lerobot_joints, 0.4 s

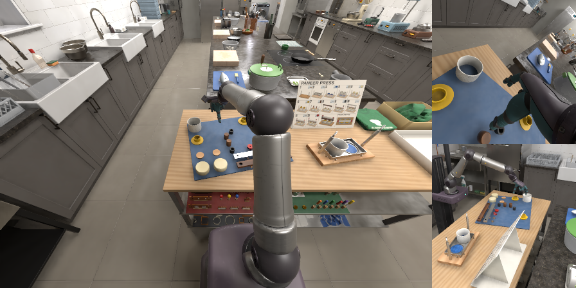R joints -8 41 4 67 5 36 -12, 716 150 994, -1 0 -100, 95 32 -1, 96, tips 14 -9 124, 24 102 125, 6 103 126, -10 40 66, -21 39 60. Torso joints 626. Base. Head 0 48. Camera 22 154 1510, 67 0 -74, 0 -100 0
{"j1.pos": -7.7, "j2.pos": 40.6, "j3.pos": 4.0, "j4.pos": 67.0, "j5.pos": 4.6, "j6.pos": 36.2, "j7.pos": -11.8, "grip.pos": 100, "thumb_x.pos": 14.4, "thumb_y.pos": -9.0, "thumb_z.pos": 123.9, "index_x.pos": 23.6, "index_y.pos": 102.4, "index_z.pos": 125.4, "middle_x.pos": 6.0, "middle_y.pos": 102.8, "middle_z.pos": 125.6, "ring_x.pos": -10.1, "ring_y.pos": 40.4, "ring_z.pos": 66.1, "little_x.pos": -21.5, "little_y.pos": 38.7, "little_z.pos": 59.8, "t1.pos": 626.2, "forward.pos": 0.0, "left.pos": 0.0, "turn_left.pos": 0.0, "pan.pos": -0.1, "tilt.pos": 47.9}

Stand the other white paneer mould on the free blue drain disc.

{"j1.pos": -19.2, "j2.pos": 52.3, "j3.pos": 0.7, "j4.pos": 49.9, "j5.pos": 1.0, "j6.pos": 40.6, "j7.pos": -2.5, "grip.pos": 100, "thumb_x.pos": 14.5, "thumb_y.pos": -9.3, "thumb_z.pos": 124.3, "index_x.pos": 23.7, "index_y.pos": 102.3, "index_z.pos": 125.4, "middle_x.pos": 6.0, "middle_y.pos": 103.0, "middle_z.pos": 125.6, "ring_x.pos": -10.2, "ring_y.pos": 40.2, "ring_z.pos": 65.3, "little_x.pos": -21.2, "little_y.pos": 38.6, "little_z.pos": 59.8, "t1.pos": 626.2, "forward.pos": 0.0, "left.pos": -0.2, "turn_left.pos": 0.0, "pan.pos": -0.2, "tilt.pos": 47.9}
